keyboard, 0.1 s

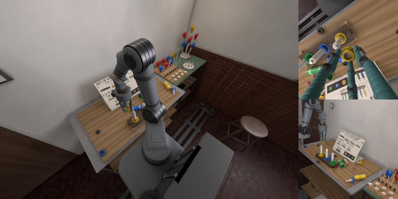R -167 634 427, 0 100 0, -57 -1 -82, 42. Base. Camera 847, 0 78 63, 100 0 0

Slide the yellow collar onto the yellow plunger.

> d11 r2 s1 x9
